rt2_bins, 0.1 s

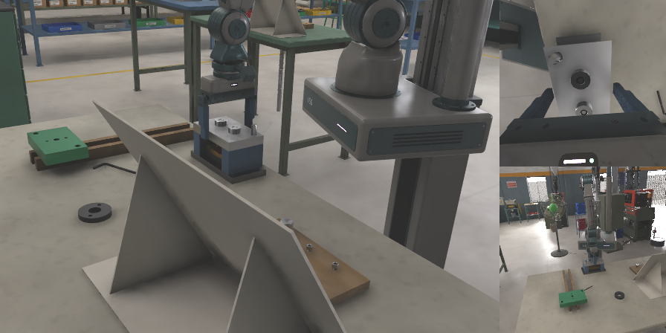R 399 30 909, 0 0 -100, 93 36 0, 104. Base. Camera 621 1087 1294, -23 -89 -40, -97 24 3

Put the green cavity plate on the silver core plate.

0 128 128 139 128 128 128 15 128 128 128
